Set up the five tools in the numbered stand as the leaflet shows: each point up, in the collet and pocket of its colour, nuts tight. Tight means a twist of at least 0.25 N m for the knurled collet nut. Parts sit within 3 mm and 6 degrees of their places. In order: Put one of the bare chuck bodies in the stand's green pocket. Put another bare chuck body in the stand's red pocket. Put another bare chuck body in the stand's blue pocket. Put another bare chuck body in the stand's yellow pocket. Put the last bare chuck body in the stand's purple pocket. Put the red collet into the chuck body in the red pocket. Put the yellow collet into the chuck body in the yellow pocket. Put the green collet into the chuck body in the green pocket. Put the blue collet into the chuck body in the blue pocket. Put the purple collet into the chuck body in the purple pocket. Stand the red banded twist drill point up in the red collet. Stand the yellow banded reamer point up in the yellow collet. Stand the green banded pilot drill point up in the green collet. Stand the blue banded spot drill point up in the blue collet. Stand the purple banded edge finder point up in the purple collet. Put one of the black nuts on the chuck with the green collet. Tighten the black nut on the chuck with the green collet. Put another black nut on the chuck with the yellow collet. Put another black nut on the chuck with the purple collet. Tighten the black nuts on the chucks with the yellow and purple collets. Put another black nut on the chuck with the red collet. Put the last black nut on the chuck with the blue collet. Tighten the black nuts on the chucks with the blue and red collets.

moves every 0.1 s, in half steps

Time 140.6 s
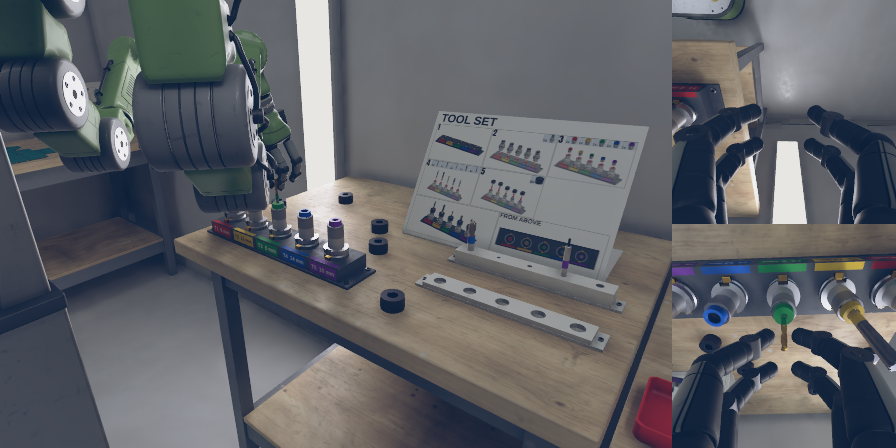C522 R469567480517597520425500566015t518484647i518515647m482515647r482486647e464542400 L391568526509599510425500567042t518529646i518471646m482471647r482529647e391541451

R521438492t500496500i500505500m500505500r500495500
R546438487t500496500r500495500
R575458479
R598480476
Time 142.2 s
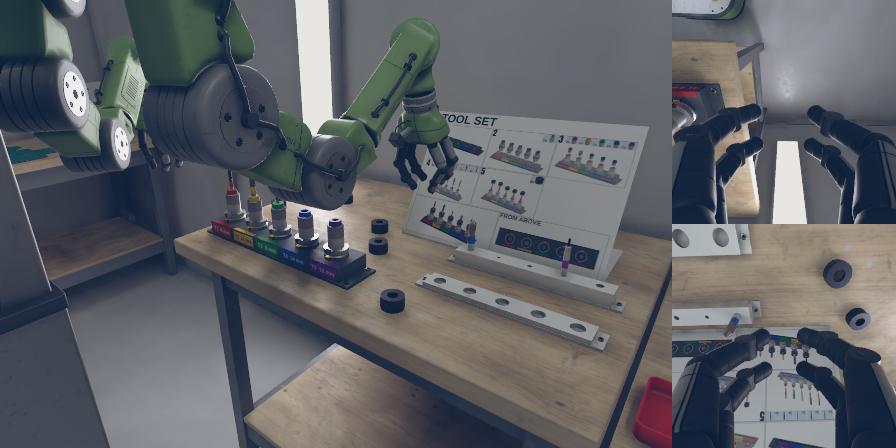C522 R546567463516597519425499566024t518480647i518520647m482520647r482480647e492541397 L391568526509599510425500567042t518529646i518471646m482471647r482529647e391541451

R603524473
R593528476
R569534481
R539536489
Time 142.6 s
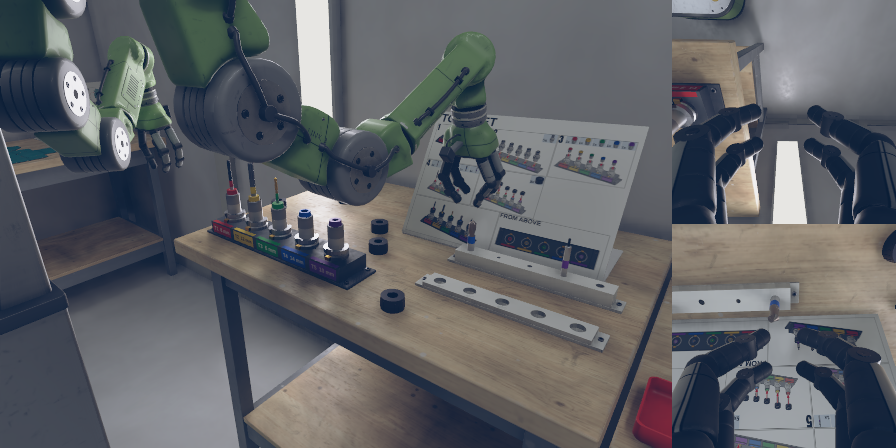C522 R565573458516597519425499566024t518480647i518520647m482520647r482480647e501539397 L391568526509599510425500567042t518529646i518471646m482471647r482529647e391541451

R516522495
hold
hold
hold
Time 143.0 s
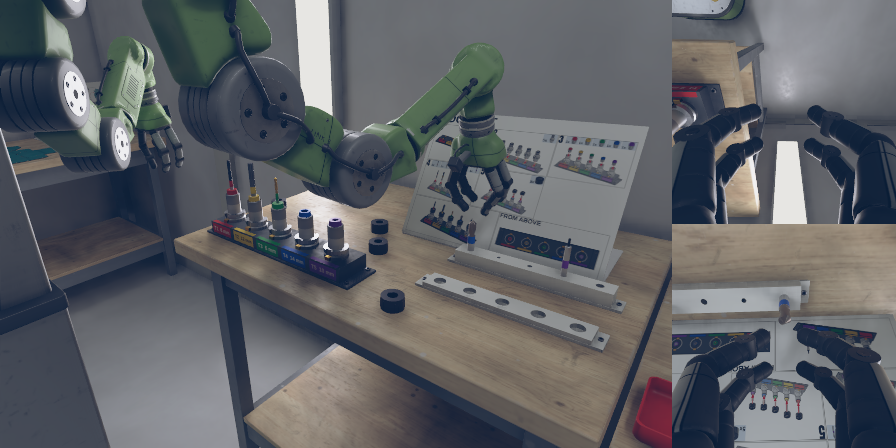C522 R567576457517597519425500566024t518480647i518520647m482520647r482480647e502540397 L391568526509599510425500567042t518529646i518471646m482471647r482529647e391541451

R498500499
hold
R499512497
R499532497
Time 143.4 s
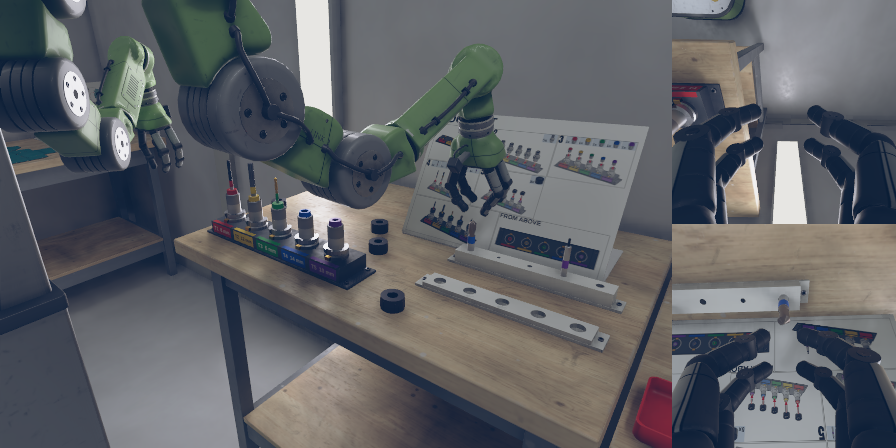C522 R567577458517597519425500566024t518480647i518520647m482520647r482480647e502540396 L391568526509599510425500567042t518529646i518471646m482471647r482529647e391541451

R498546499
R498546499t500501500i500499500m500499500r500501500
R499534497t500505500i500494500m500495500r500505500
R499518497
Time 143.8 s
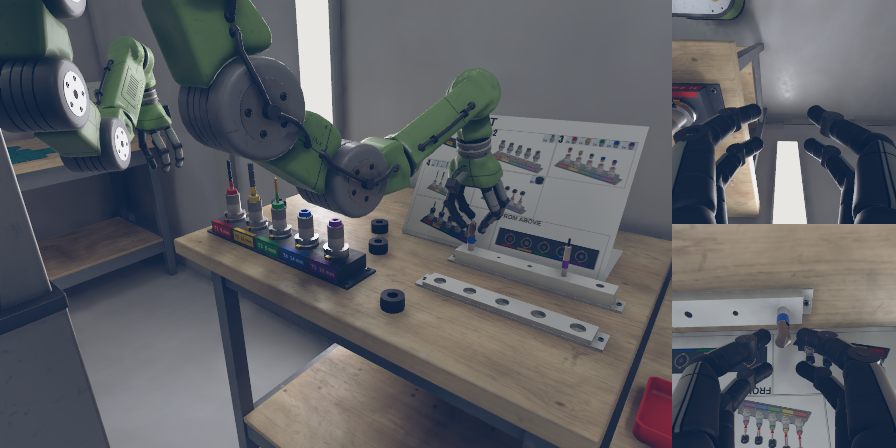C522 R567586458517597519425500566022t518482647i518519647m482519647r482481647e500543395 L391568526509599510425500567042t518529646i518471646m482471647r482529647e391541451

Rt500505500i500494500m500494500r500505500
R501500498t500505500i500494500m500494500r500505500
Rt500505500i500494500m500494500r500505500
Rt500500499i500499500m500494500r500505500
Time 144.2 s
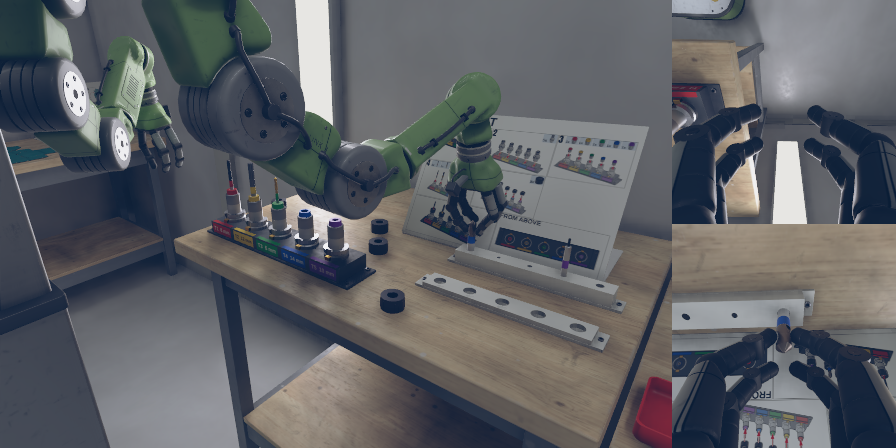C522 R567587458517597519425500566011t518487647i518514648m482512647r482487647e500543395 L391568526509599510425500567042t518529646i518471646m482471647r482529647e391541451

Ri500499499m500494500r500506500
Rm500494500r500506500
Rr500506500
R499498497t500504499i500492497m500495497r500505497
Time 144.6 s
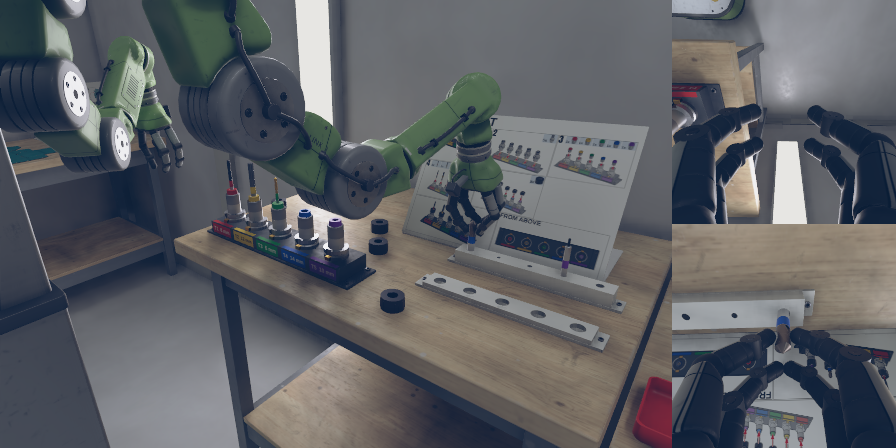C522 R567587458517597519425500566013t518485646i518514647m482506648r482492647e500543395 L391568526509599510425500567042t518529646i518471646m482471647r482529647e391541451

Rt500510497i500484494m500487493r500512493
Rt500515494i500478490m500480488r500519489
Rt500515493i500478489r500519489
Rt500515493m500480489r500519490
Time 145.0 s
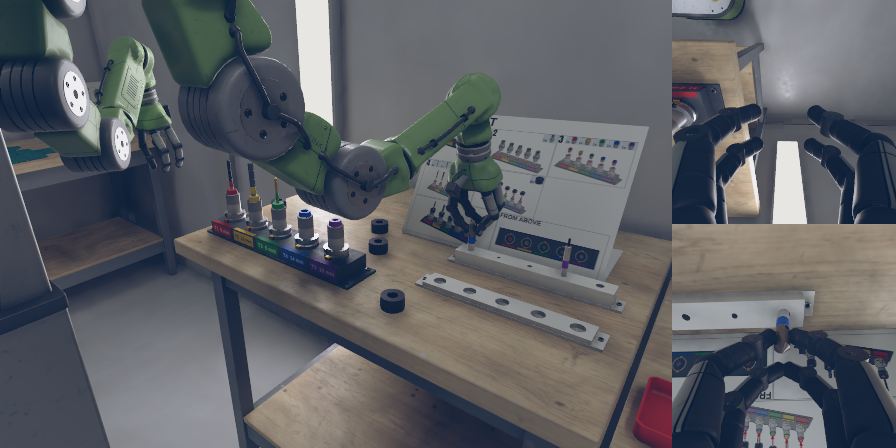C522 R567587458517597519425500566009t518487646i518511646m482505646r482494646e500543395 L391568526509599510425500567042t518529646i518471646m482471647r482529647e391541451

hold
R498496499i500478490
hold
hold
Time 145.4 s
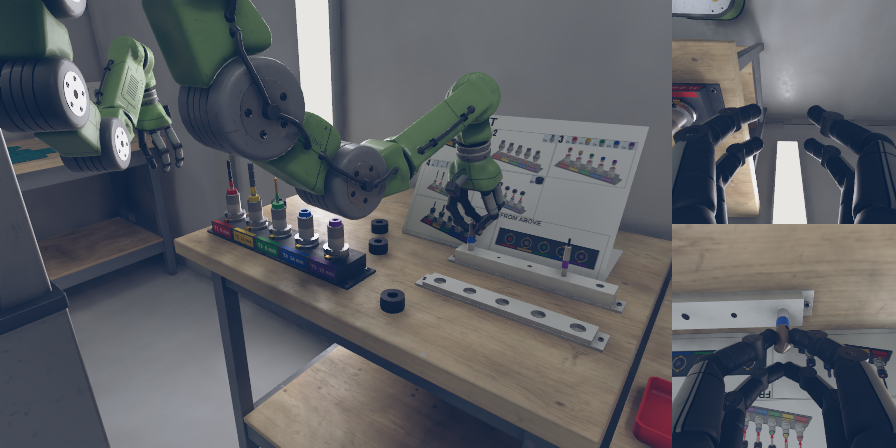C522 R567587458517597520425500566009t518487646i518511647m482505646r482494646e500543395 L391568526509599510425500567042t518529646i518471646m482471647r482529647e391541451

R499496497
R499484497
R499470497
R499460497
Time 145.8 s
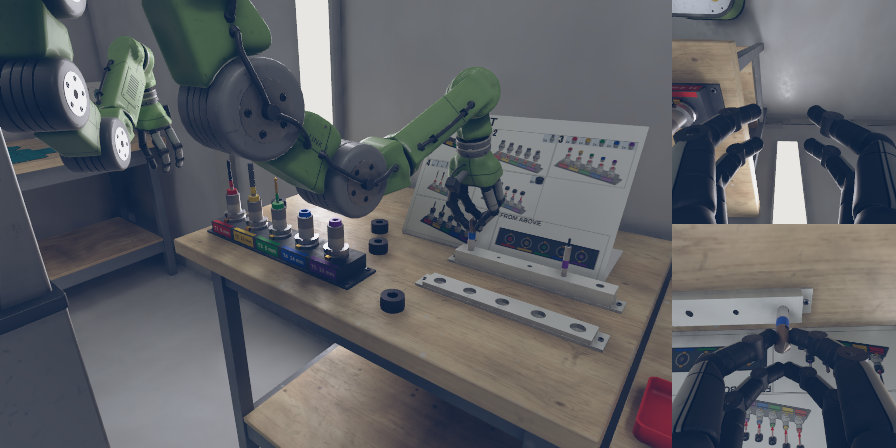C522 R567584458517597520425500566009t518487646i518511647m482505646r482494646e500543395 L391568526509599510425500567042t518529646i518471646m482471647r482529647e391541451

R496452499
R479442502
R457438503
R431446506
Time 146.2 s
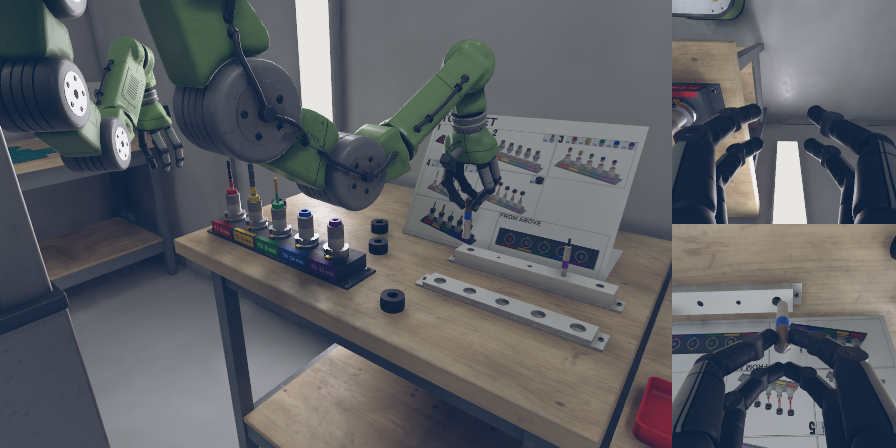C522 R563573458517596520425500566009t518487646i518511647m482505646r482494646e499540396 L391568526509599510425500567042t518529646i518471646m482471647r482529647e391541451

R412458508
R399468509
R396474510
R396478510
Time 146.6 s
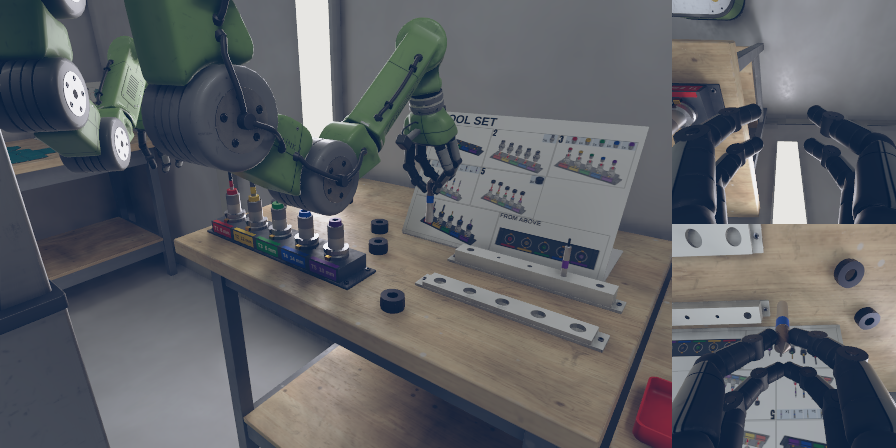C522 R543565460518596520425500566009t518487646i518511647m482505646r482494646e490542395 L391568526509599510425500567042t518529646i518471646m482471647r482529647e391541451

R398480510
R398480510
R396478510
R396478510
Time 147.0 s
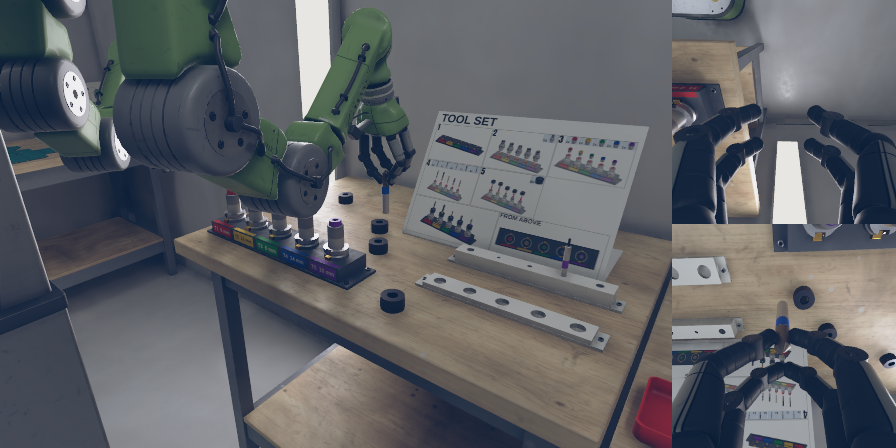C522 R522561463518596520425500566009t518487646i518511647m482505646r482494646e481542393 L391568526509599510425500567042t518529646i518471646m482471647r482529647e391541451

R396478510
R396478510
R397480508
R399484509
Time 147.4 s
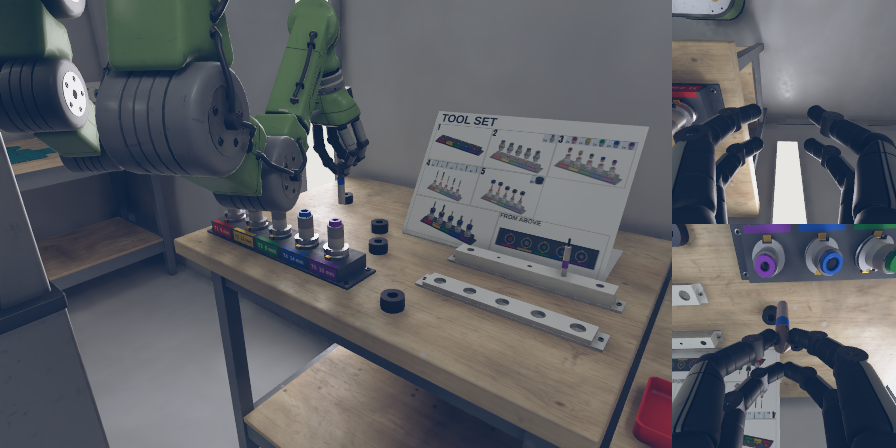C522 R500556465518596520425500566009t518487646i518511647m482505646r482494646e473539391 L391568526509599510425500567042t518529646i518471646m482471647r482529647e391541451

R405490508
R429506505
R458520502
R482516499
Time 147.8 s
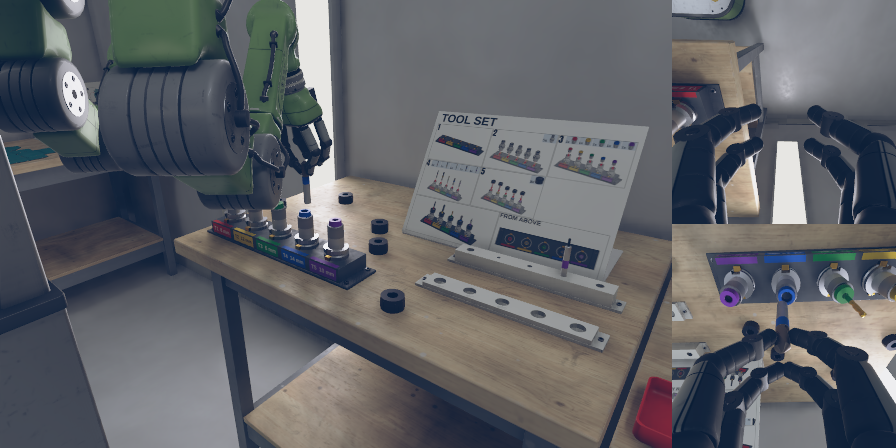C522 R485557467518596519425500566009t518487646i518511647m482505646r482494646e469540391 L391568526509599510425500567042t518529646i518471646m482471647r482529647e391541451

hold
hold
hold
Re500460481
Re500460481
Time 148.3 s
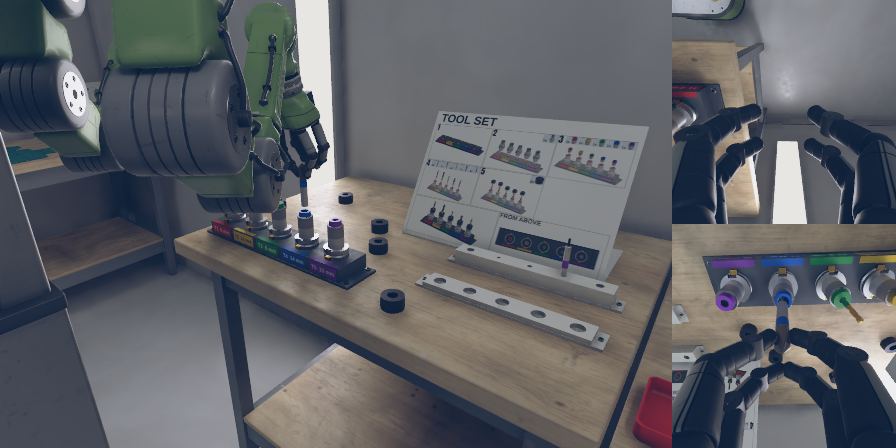C522 R485558467517597519425500566009t518487646i518511647m482505646r482494646e469540391 L391568526509599510425500567042t518529646i518471646m482471647r482529647e391541451

hold
R501500498
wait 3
R499506496
R497512495
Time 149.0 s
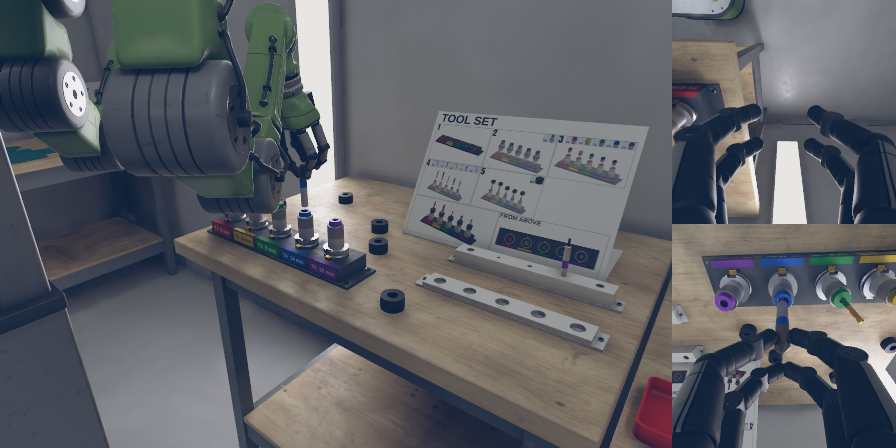C522 R485559467517597519425500566009t518487646i518511647m482505646r482494646e469541391 L391568526509599510425500567042t518529646i518471646m482471647r482529647e391541451

R497520497
R499524497e498512493
R501530498e499510489
R501532496e500510487
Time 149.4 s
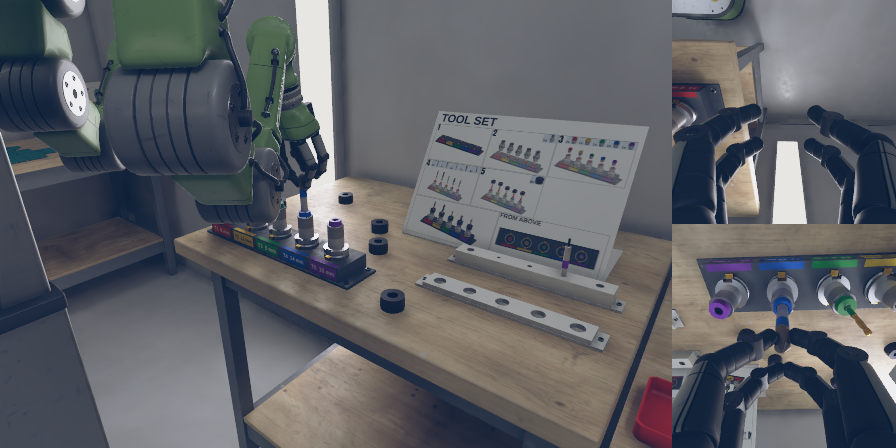C522 R484564467517597519425500566009t518487646i518511647m482505646r482494646e468543389 L391568526509599510425500567042t518529646i518471646m482471647r482529647e391541451

R501528496
R501520498
R501512498
hold
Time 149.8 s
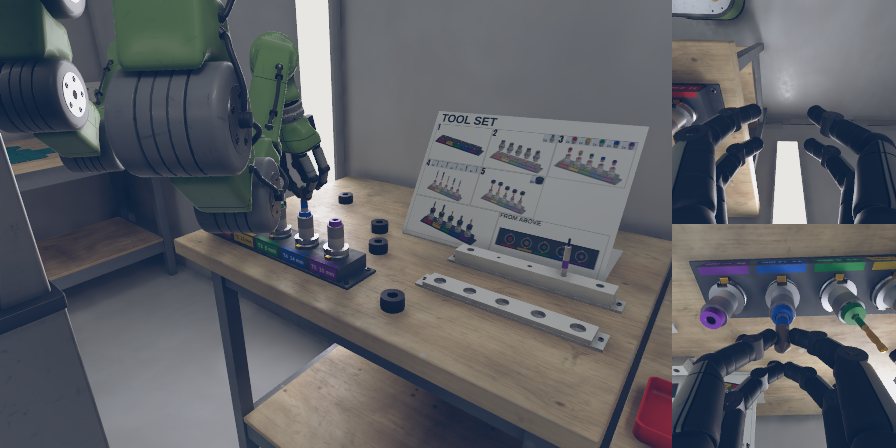C522 R484569467517597519425500566009t518487646i518511647m482505646r482494646e468546388 L391568526509599510425500567042t518529646i518471646m482471647r482529647e391541451

hold
Rt500512495i500484493m500485492r500515493
R499496497t500504499i500494498m500495498r500505498
Rt500499500i500501500m500501500r500499500
Rt500499500i500501500m500501500r500499500
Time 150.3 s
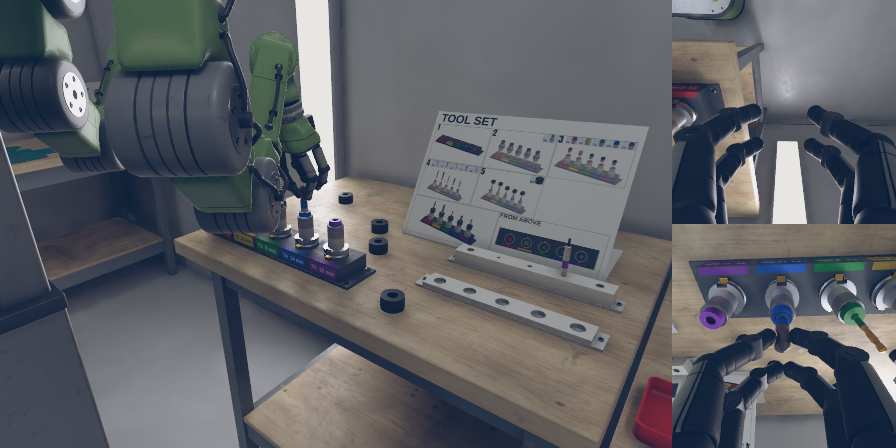C522 R484569467517597519425500566012t518485647i518513647m482506646r482493646e468546388 L391568526509599510425500567042t518529646i518471646m482471647r482529647e391541451

R501498496t500498500i500501500m500502500r500498500
Rt500498499i500502499
Rt500494500i500506500m500507500r500493500
Rt500494500i500507499m500512500r500490500
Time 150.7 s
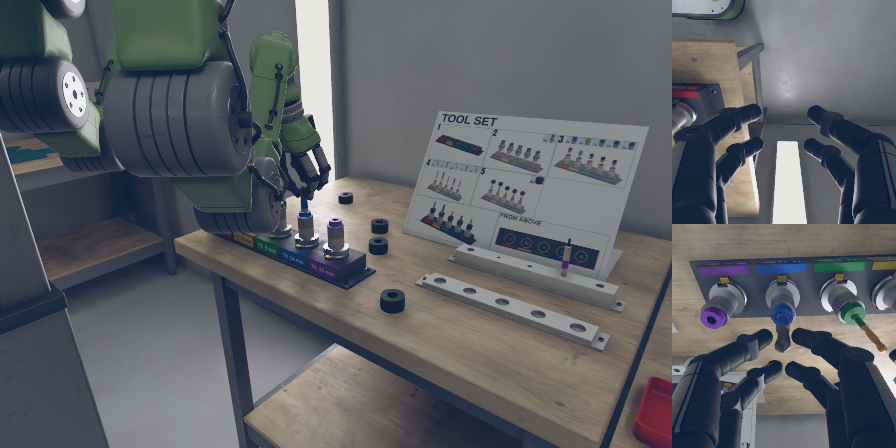C522 R484569467517597520425500566020t518481646i518517647m482510646r482489646e468546387 L391568526509599510425500567042t518529646i518471646m482471647r482529647e391541451

Rt500497500i500505500r500490500
R501498498
R501480498t500501500m500504500
R501458496i500498500m500500501r500500501
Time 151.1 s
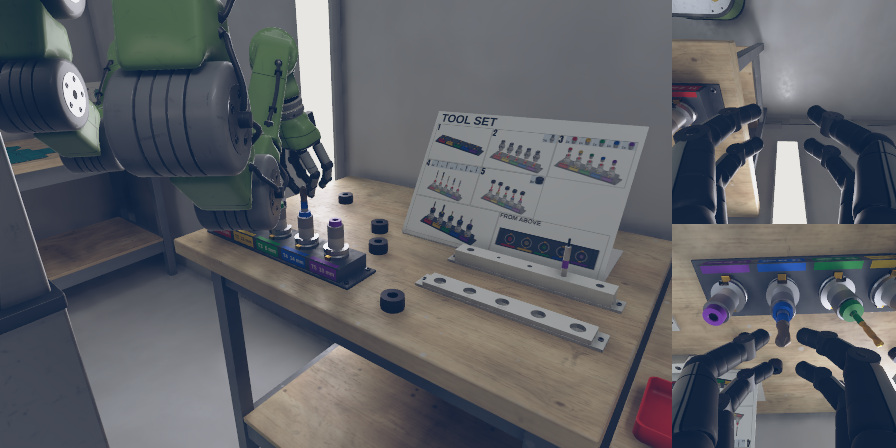C522 R484566467517597520425500566025t518479646i518520647m482519646r482481646e468545388 L391568526509599510425500567042t518529646i518471646m482471647r482529647e391541451

R515448492t500501500i500497499m500497500r500502500
R536450486t500506498i500490497m500490497r500509497
R564464476t500501500i500499500m500499500r500501500
R587484468t500505499i500494498m500494498r500507498
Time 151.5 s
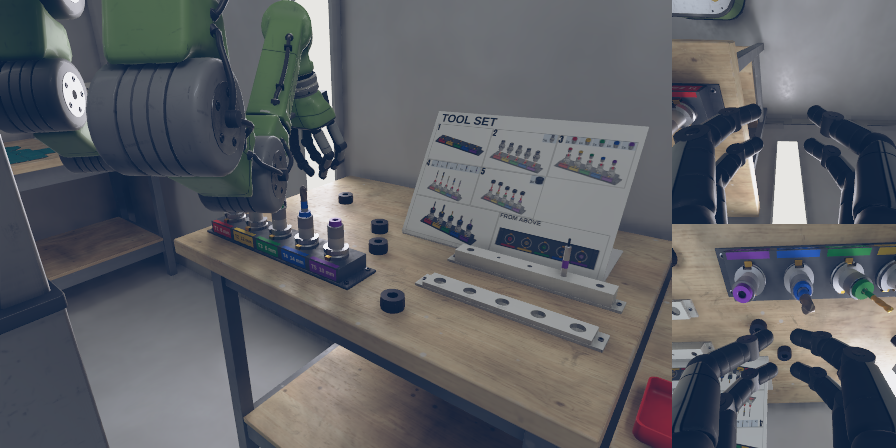C522 R494558464517597520425500566016t518483646i518514645m482514645r482485645e470539388 L391568526509599510425500567042t518529646i518471646m482471647r482529647e391541451

R601500464t500499501i500504501m500505501r500496501
R604506463m500504501r500497501
R601510464
R601510464
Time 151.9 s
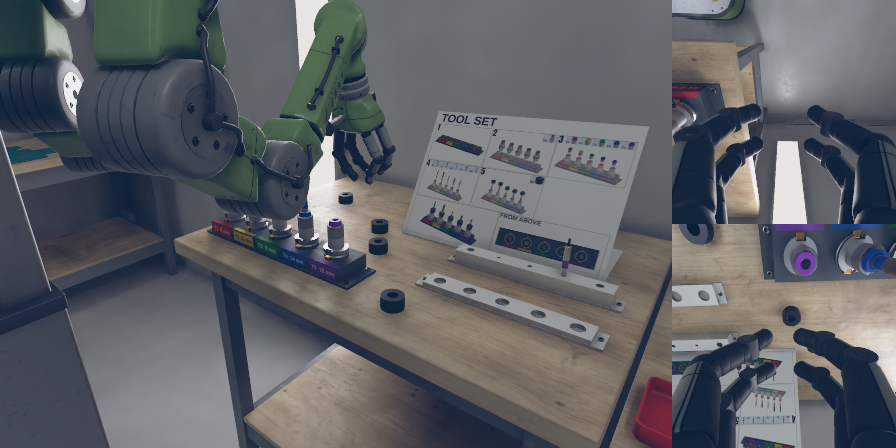C522 R516559457516597520425499566019t518482646i518517646m482518646r482483646e476540386 L391568526509599510425500567042t518529646i518471646m482471647r482529647e391541451

R601512464
R599510464
R599510464
R601510464
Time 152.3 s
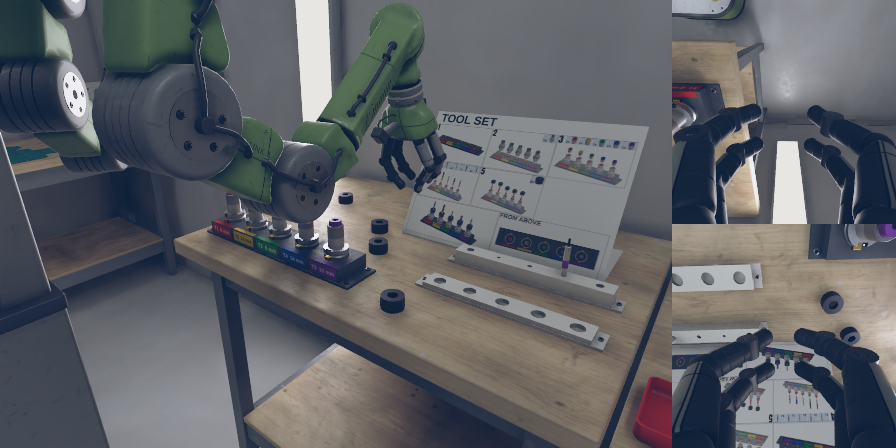C522 R537562450516597520425499566019t518482646i518517646m482518646r482483646e483541386 L391568526509599510425500567042t518529646i518471646m482471647r482529647e391541451

R601512464
R601510464
R599510464
R599510466
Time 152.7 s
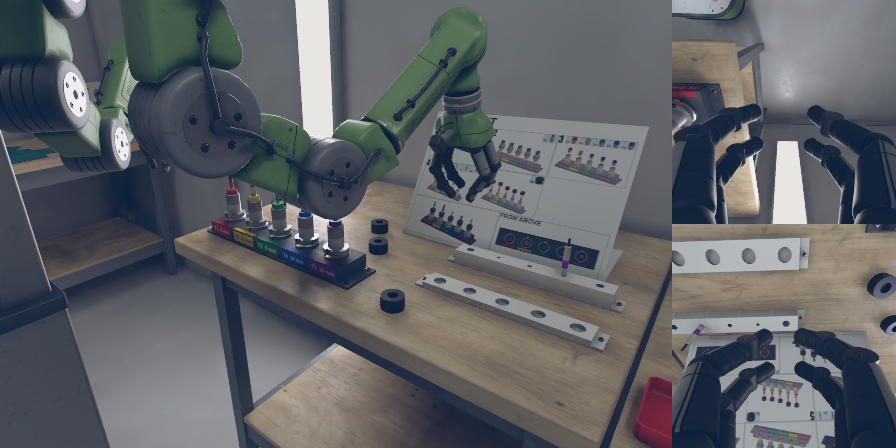C522 R559565442516597519425499566019t518482646i518517646m482518646r482483646e494540388 L391568526509599510425500567042t518529646i518471646m482471647r482529647e391541451

R599510466
R600510466
R600510466
R599510466
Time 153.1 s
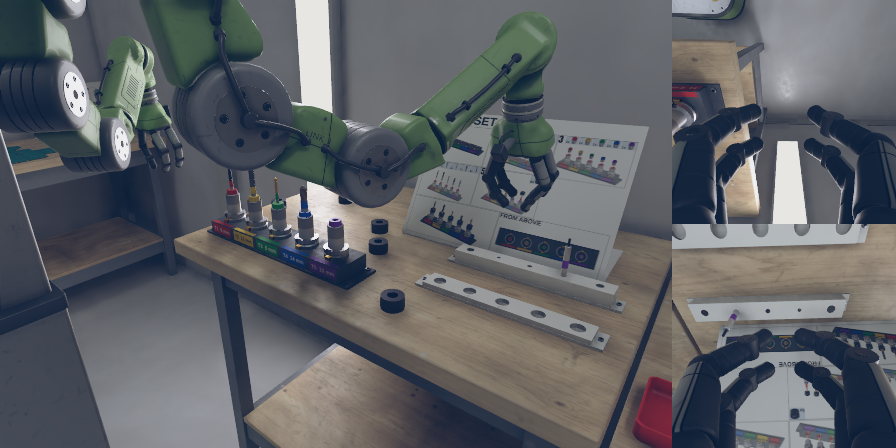C522 R580567435516597519425499566019t518482646i518517646m482518646r482483646e506537388 L391568526509599510425500567042t518529646i518471646m482471647r482529647e391541451

R599512466
R594516466
R573524474
R545532484
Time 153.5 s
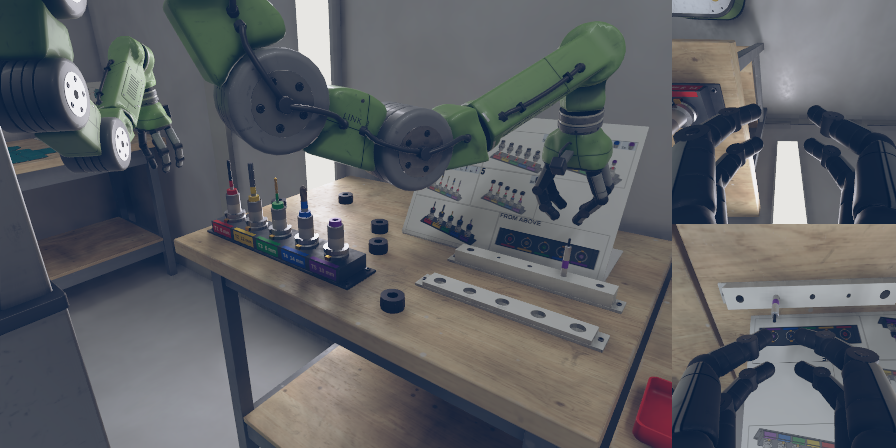C522 R598572429516597519425499566019t518482646i518517646m482518646r482483646e519531388 L391568526509599510425500567042t518529646i518471646m482471647r482529647e391541451

R521524492
R504510499
hold
hold
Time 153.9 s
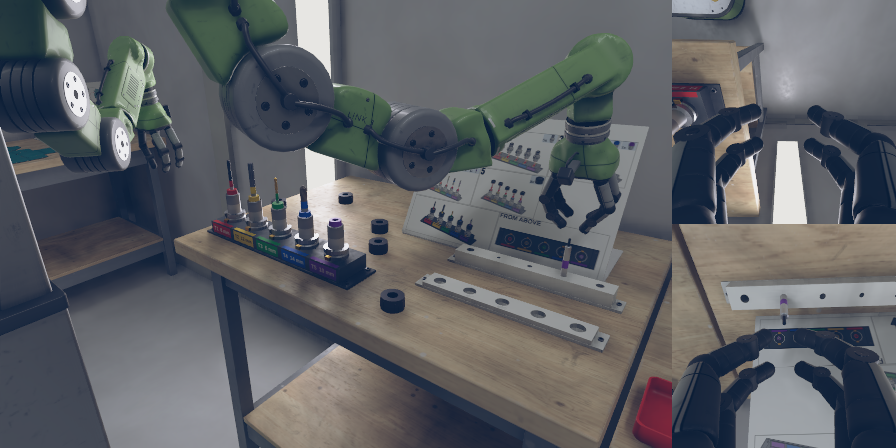C522 R600574429517597520425499566019t518482646i518517646m482518646r482483646e520531388 L391568526509599510425500567042t518529646i518471646m482471647r482529647e391541451

Re492478498
R498498499
R496504499
R496520499
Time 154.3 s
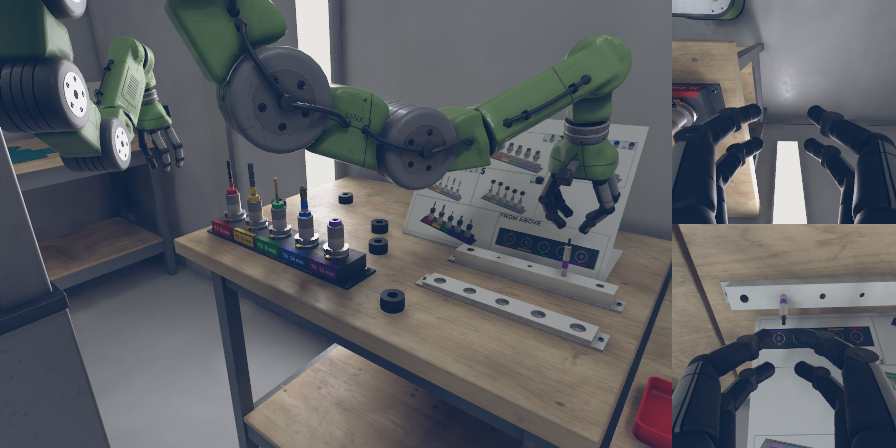C522 R600575429517597520425500566019t518482646i518517646m482518646r482483646e520531387 L391568526509599510425500567042t518529646i518471646m482471647r482529647e391541451

R498534499
R498540499
R499540497
R499538497
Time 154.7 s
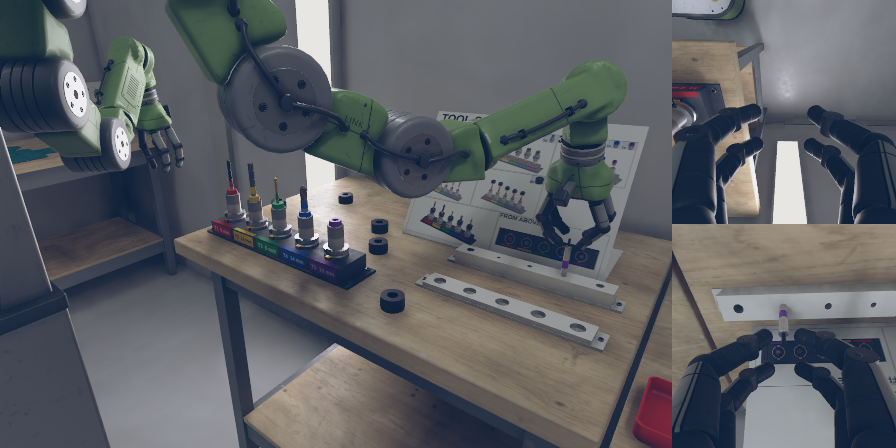C522 R600584429517597519425500566019t518482646i518517646m482518646r482483646e519533387 L391568526509599510425500567042t518529646i518471646m482471647r482529647e391541451

R499530497t500504500i500497500m500496500r500504500
R498516499m500495500
R498506499t500504500i500496500r500505500
Rt500504500i500496500m500495500r500505500
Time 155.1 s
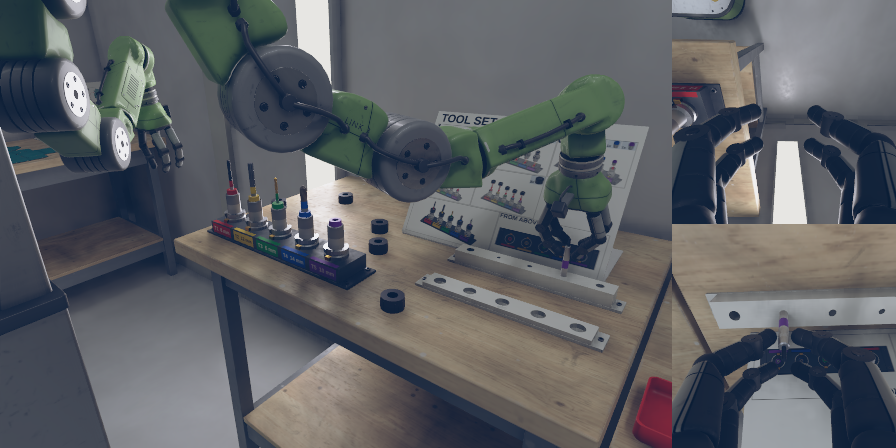C522 R600587429517597520425500566012t518487646i518514646m482514646r482487646e518534387 L391568526509599510425500567042t518529646i518471646m482471647r482529647e391541451

Rt500504500m500495500r500505500
Rt500504500i500496500m500495500r500505500
Rt500499500i500501500m500495500r500505500
Rt500499500i500501500m500495500r500505500
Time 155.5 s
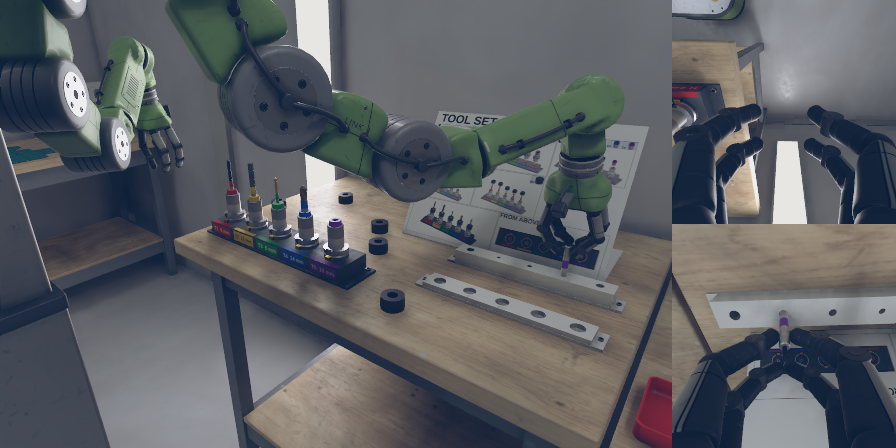C522 R600587429517597520425500566009t518488647i518513647m482508647r482492647e518534387 L391568526509599510425500567042t518529646i518471646m482471647r482529647e391541451

Rt500502499i500498499m500498499r500502499
Rt500509497i500489496m500491495r500509495
Rt500514494i500481492m500484491r500516491
Rt500515493i500478490m500481489r500519489
Ri500479490m500482490r500518490
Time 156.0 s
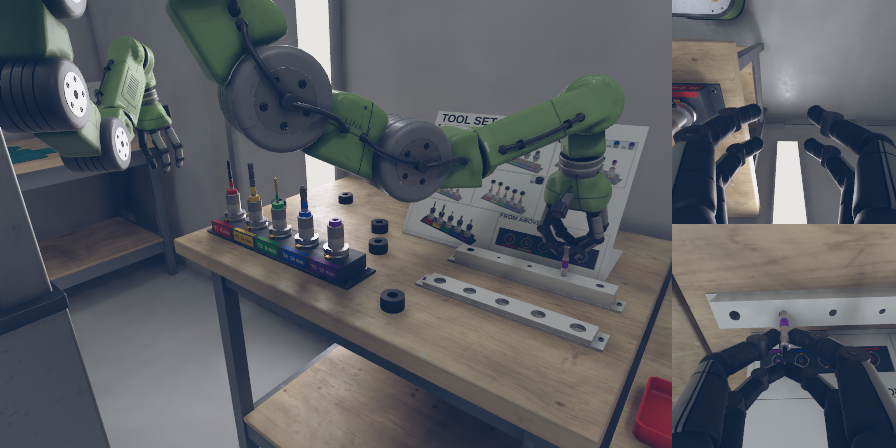C522 R600587429517597520425500566005t518491646i518511646m482505645r482495645e518534387 L391568526509599510425500567042t518529646i518471646m482471647r482529647e391541451

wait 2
R496496499
Rt500511496i500485494m500487494r500513494
Rt500506498i500491497m500493498r500507498
hold
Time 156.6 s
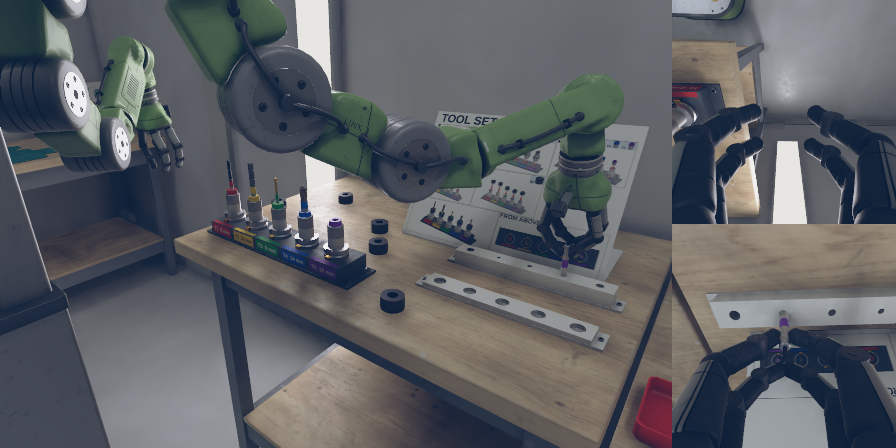C522 R600587429517597520425500566005t518491647i518512646m482506645r482494645e518535387 L391568526509599510425500567042t518529646i518471646m482471647r482529647e391541451

Rm500493497r500507497
R498498499
R498488499
R498474499
R498460499
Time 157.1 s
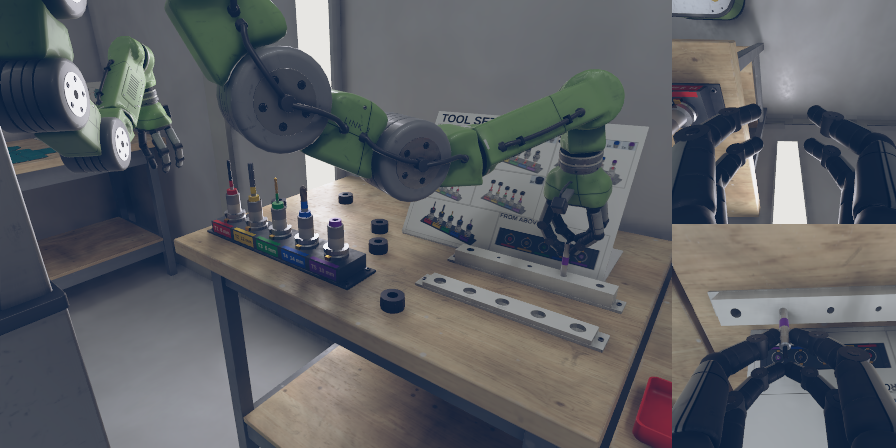C522 R600585429517597520425500566006t518490647i518512646m482506646r482494646e518534387 L391568526509599510425500567042t518529646i518471646m482471647r482529647e391541451

R496452499
R480444502
R457438510t500507497i500489496m500492496r500508496
R428444517t500508496i500487495m500489495r500510495
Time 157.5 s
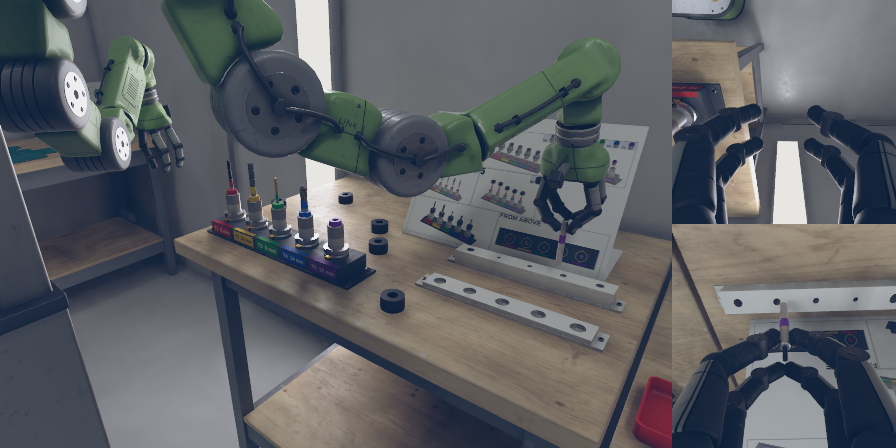C522 R596574430517596520425500566006t518490647i518512646m482506646r482494646e516533387 L391568526509599510425500567042t518529646i518471646m482471647r482529647e391541451

R407456522t500510495i500485493m500487494r500512494
R394470524t500512494i500483492m500485492r500514492
R392476525t500513494i500481491m500484491r500516491
R392480525t500514493i500479490m500482490r500518490
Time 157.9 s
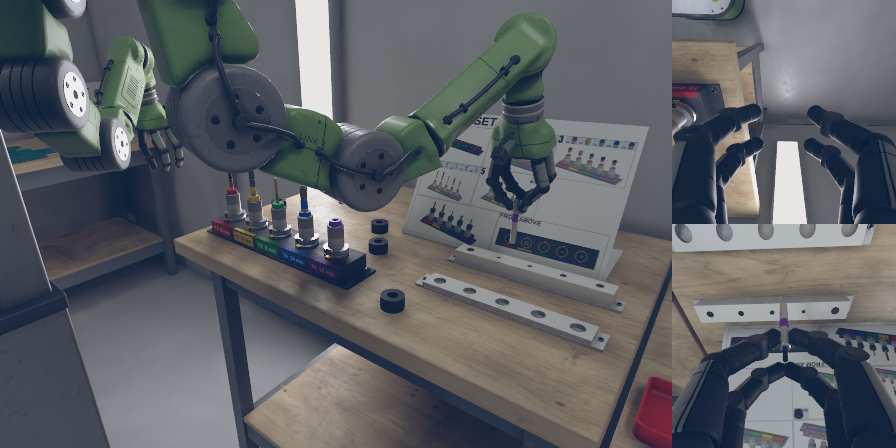C522 R575566435518596520425500567005t519491646i518511646m482505645r482495645e503538387 L391568526509599510425500567042t518529646i518471646m482471647r482529647e391541451

R391482527
R392482525
R392482525
R392482525
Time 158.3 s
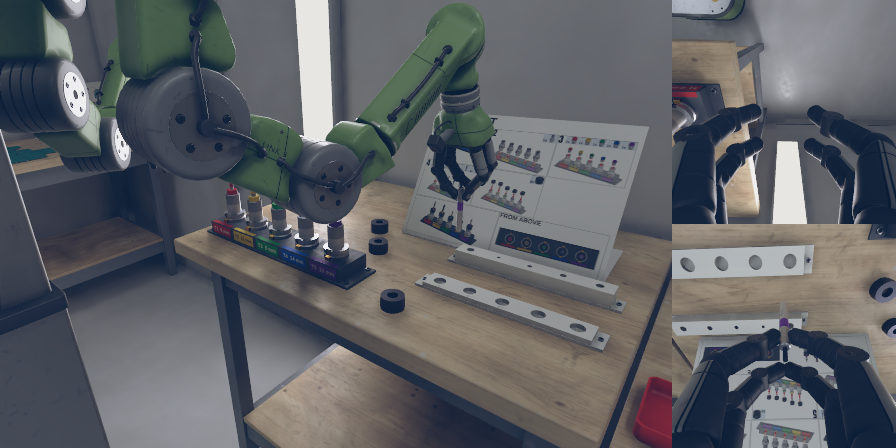C522 R552562440518596520425500566004t519491646i518511646m482505645r482495645e490540385 L391568526509599510425500567042t518529646i518471646m482471647r482529647e391541451

R392482525
R392480525
R392480525
R390482525
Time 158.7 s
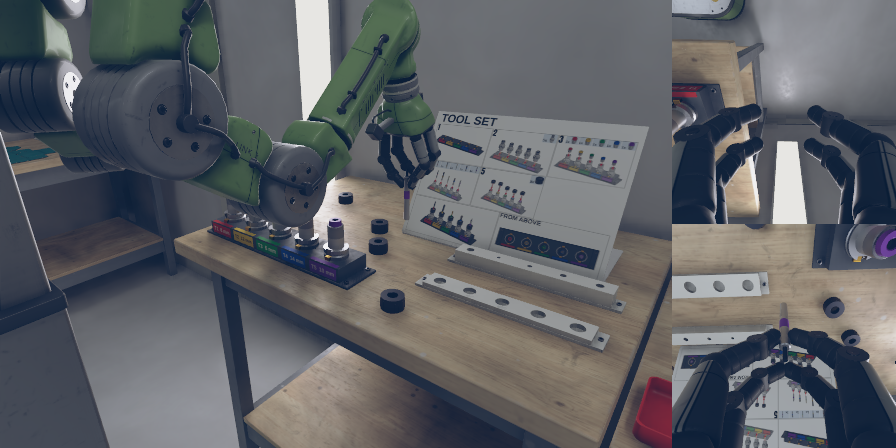C522 R530558446518596520425500566004t519491646i518511646m482505645r482495645e480540383 L391568526509599510425500567042t518529646i518471646m482471647r482529647e391541451

R392482525
R392484525
R396488524
R417504518
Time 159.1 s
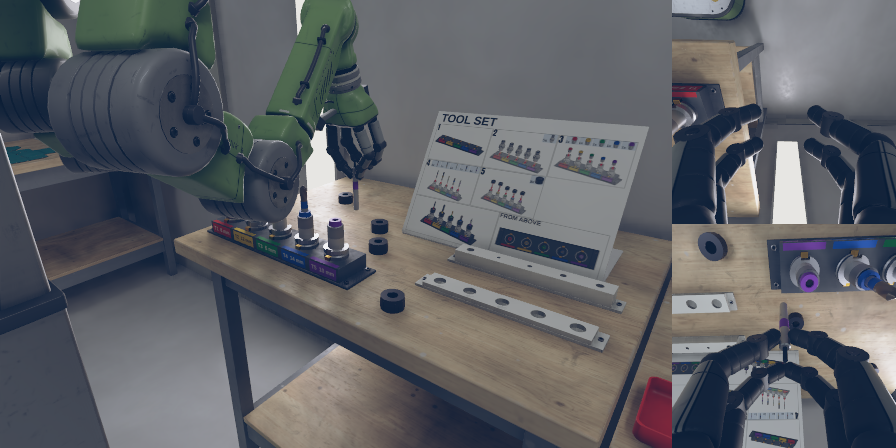C522 R507555452518596519425500567004t519491646i518511646m482505645r482495645e473539381 L391568526509599510425500567042t518529646i518471646m482471647r482529647e391541451

R445520510
R472520504t500512494i500481491m500484492r500516492
R492508500t500508497i500488495m500490496r500510496
Rt500506498i500490496m500492497r500508497
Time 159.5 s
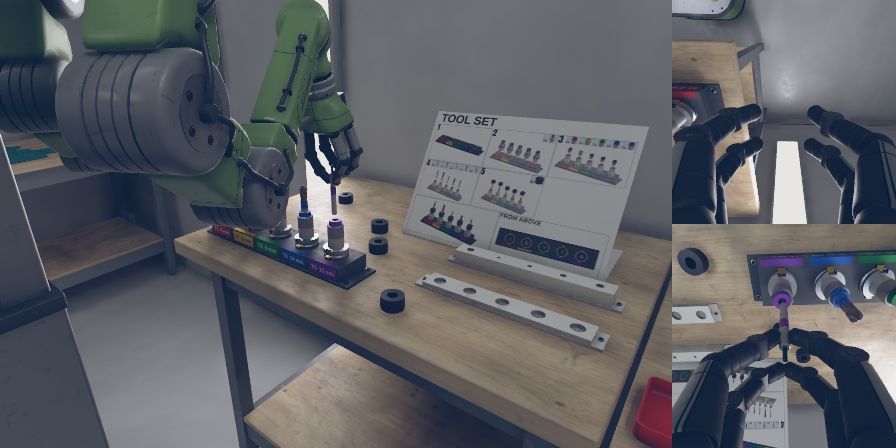C522 R500558454517597519425500566005t519491646i518511646m482506645r482495645e471541380 L391568526509599510425500567042t518529646i518471646m482471647r482529647e391541451

Ri500491496m500493497r500507497
hold
Rt500507497
hold
R501500498
hold
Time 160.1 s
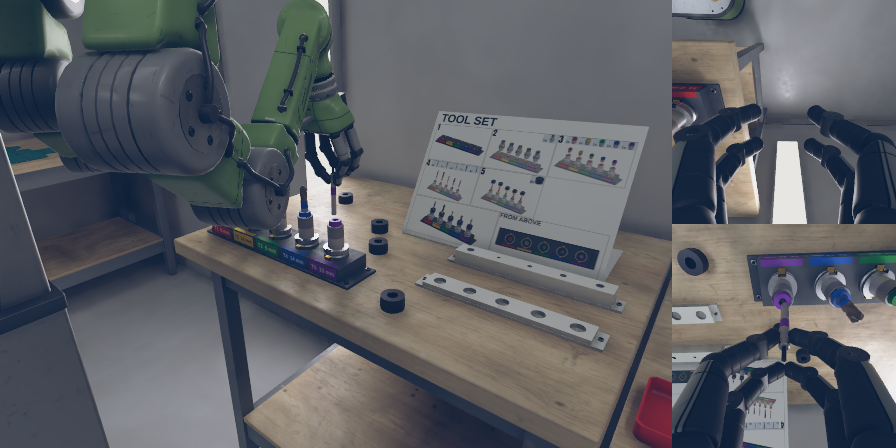C522 R500558454517597519425500566006t519490647i518511646m482506646r482494646e471541380 L391568526509599510425500567042t518529646i518471646m482471647r482529647e391541451

hold
hold
R502506494
R502512492
R502520492
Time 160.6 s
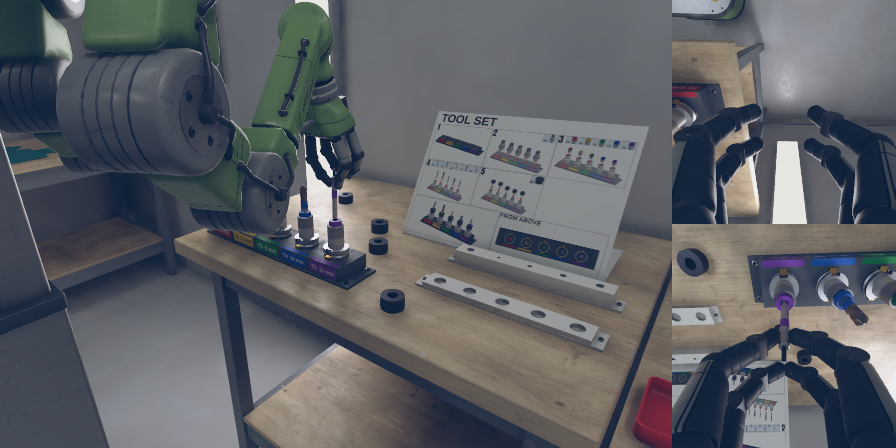C522 R500560453517597520425500566006t519490647i518511646m482506646r482494646e471542380 L391568526509599510425500567042t518529646i518471646m482471647r482529647e391541451

R501526496e497512491
R501532498e495508488
R498534499e496508486
R499528497
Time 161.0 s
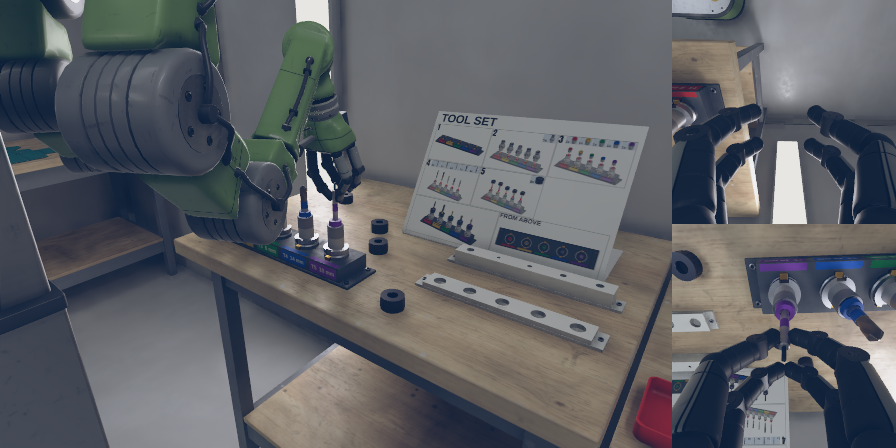C522 R500567453517597519425500566006t519490647i518511646m482506646r482494646e470544377 L391568526509599510425500567042t518529646i518471646m482471647r482529647e391541451

R499520497
R501510498
hold
hold
